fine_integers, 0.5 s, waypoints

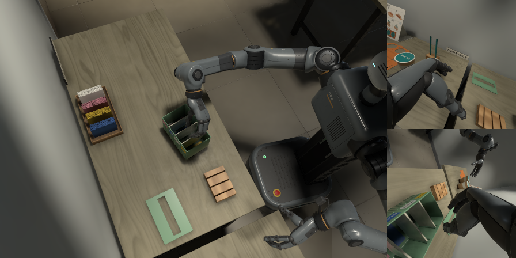R 662 -92 992, 43 29 -85, -49 87 5, 37, tips 17 20 123, 26 74 125, 6 74 124, -15 74 121. L 476 332 1041, 54 -51 -67, -62 -78 9, 96, tips 17 13 122, 29 -106 124, 6 -107 125, -18 -107 121. Base. Camera 845 394 2158, -14 -38 -91, -97 23 6
66178,-9248,99242,-6521,25278,2463,3747,1651,1976,12334,2598,7377,12451,560,7369,12443,-1502,7422,12130,47608,33231,104096,24574,-8083,10415,9600,1683,1261,12196,2905,-10594,12350,560,-10686,12460,-1800,-10705,12098,0,0,0

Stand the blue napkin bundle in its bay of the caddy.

66237,-9429,99220,-6519,25286,2471,3721,1658,1994,12333,2553,7394,12462,560,7376,12439,-1506,7442,12134,47776,33148,104054,24579,-8084,10405,9600,1683,1261,12196,2905,-10594,12350,560,-10686,12460,-1800,-10705,12098,3309,-212,-1338
